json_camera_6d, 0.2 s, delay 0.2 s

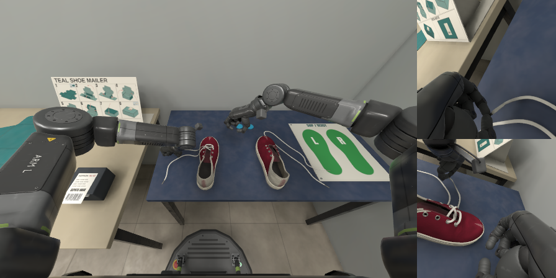R 117 -35 616, -4 71 70, -88 -35 31, 5, tips 18 32 106, 18 62 108, 7 43 74, -10 40 66, -22 39 59. L -164 77 680, -4 68 73, 83 43 -36, 0, tips 17 -39 107, 19 -52 109, 7 -44 68, -10 -41 60, -22 -40 55. Base. Head 0 46. Camera 602, 0 -66 -76
{"right": {"position": [0.117, -0.035, 0.616], "rotation": [-0.472, 0.603, -0.643, -0.881, -0.355, 0.314], "gripper": 0.005, "thumb": [0.018, 0.032, 0.106], "index": [0.018, 0.062, 0.108], "middle": [0.007, 0.043, 0.074], "ring": [-0.010, 0.040, 0.066], "little": [-0.022, 0.039, 0.059]}, "left": {"position": [-0.164, 0.077, 0.680], "rotation": [0.560, -0.589, 0.583, 0.828, 0.429, -0.362], "gripper": 0.000, "thumb": [0.017, -0.039, 0.107], "index": [0.019, -0.052, 0.109], "middle": [0.007, -0.044, 0.068], "ring": [-0.010, -0.041, 0.060], "little": [-0.022, -0.040, 0.055]}, "base": [0.000, 0.000, 0.000], "head": [-0.001, 0.800]}

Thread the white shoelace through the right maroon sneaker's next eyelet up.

{"right": {"position": [0.117, -0.035, 0.616], "rotation": [-0.472, 0.603, -0.643, -0.881, -0.355, 0.314], "gripper": 0.006, "thumb": [0.018, 0.033, 0.106], "index": [0.018, 0.061, 0.107], "middle": [0.007, 0.043, 0.074], "ring": [-0.010, 0.040, 0.066], "little": [-0.021, 0.039, 0.059]}, "left": {"position": [-0.155, 0.111, 0.691], "rotation": [0.463, -0.771, 0.437, 0.882, 0.356, -0.307], "gripper": 0.000, "thumb": [0.018, -0.043, 0.105], "index": [0.020, -0.047, 0.105], "middle": [0.007, -0.044, 0.068], "ring": [-0.010, -0.041, 0.059], "little": [-0.021, -0.040, 0.055]}, "base": [0.000, 0.000, 0.000], "head": [-0.001, 0.800]}
